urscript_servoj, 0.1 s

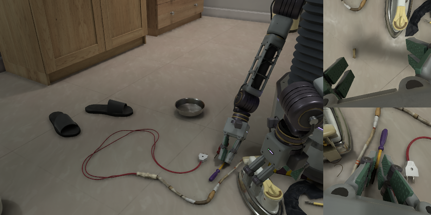R joints 6 9 -31 34 -32 9 42, 453 -183 34, 61 29 -74, 44 -90 0, 15. L joints 42 19 -65 51 61 -63 -68, 600 136 244, -2 -18 -98, -100 8 0, 112. Torso joints 17. Camera 1084 489 756, -41 -77 -49, -88 48 -2
servoj([0.1105, 0.1605, -0.5489, 0.5942, -0.5528, 0.1583, 0.7411]) # right
rq_move(221) # right
servoj([0.7396, 0.3242, -1.1426, 0.8969, 1.0584, -1.1019, -1.1888]) # left
rq_move(0) # left
set_torso([0.017])

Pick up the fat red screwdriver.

servoj([0.0933, 0.1928, -0.5925, 0.6583, -0.5455, 0.1242, 0.7830]) # right
